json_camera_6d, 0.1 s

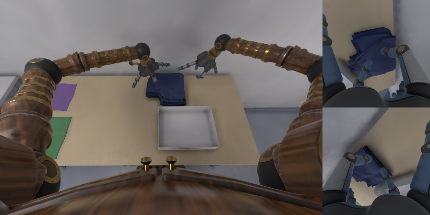R 261 -261 945, -22 28 94, 5 96 -27, 42, tips 0 -30 179, 146 0 157, 0 31 179, -145 0 159. L -69 -222 931, 10 22 97, -53 -82 23, 41, tips 0 31 179, 146 0 157, 0 -30 179, -146 0 158. Base. Camera 1703, 0 -46 -89
{"right": {"position": [0.261, -0.261, 0.945], "rotation": [0.974, 0.017, 0.224, 0.046, 0.961, -0.274], "gripper": 0.042, "thumb": [0.000, -0.030, 0.179], "index": [0.146, 0.000, 0.157], "middle": [0.000, 0.031, 0.179], "ring": [-0.145, 0.000, 0.159]}, "left": {"position": [-0.069, -0.222, 0.931], "rotation": [-0.844, 0.536, -0.036, -0.528, -0.816, 0.234], "gripper": 0.041, "thumb": [0.000, 0.031, 0.179], "index": [0.146, 0.000, 0.157], "middle": [0.000, -0.030, 0.179], "ring": [-0.146, 0.000, 0.158]}, "base": [0.000, 0.000, 0.000]}

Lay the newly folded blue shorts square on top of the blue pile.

{"right": {"position": [0.274, -0.248, 0.934], "rotation": [0.980, 0.080, 0.184, -0.021, 0.954, -0.300], "gripper": 0.041, "thumb": [0.000, -0.031, 0.179], "index": [0.146, 0.000, 0.157], "middle": [0.000, 0.031, 0.179], "ring": [-0.146, 0.000, 0.157]}, "left": {"position": [-0.059, -0.209, 0.927], "rotation": [-0.784, 0.616, -0.080, -0.615, -0.752, 0.236], "gripper": 0.041, "thumb": [0.000, 0.031, 0.179], "index": [0.146, 0.000, 0.157], "middle": [0.000, -0.030, 0.179], "ring": [-0.146, 0.000, 0.158]}, "base": [0.000, 0.000, 0.000]}
